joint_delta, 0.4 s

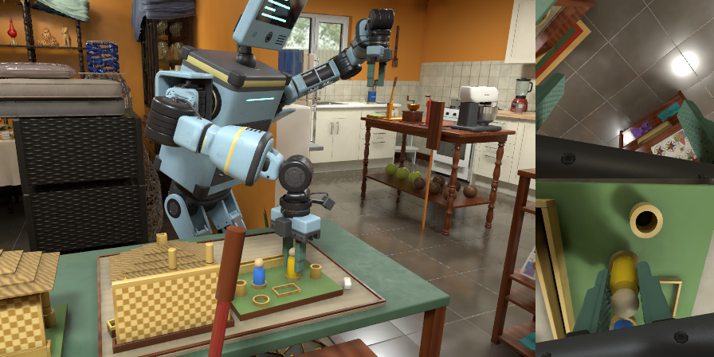R joints 108 59 -105 80 -89 72 -50, 527 -445 60, 0 0 -100, 95 -32 0, 24. L joints 141 42 -84 89 -67 115 -127, 468 251 448, 0 0 -100, 0 100 0, 110. Torso joints 448. Base. Camera 907 -1187 467, -50 83 -25, 85 52 2

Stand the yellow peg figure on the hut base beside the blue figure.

R499499500499499499501513 B500500500
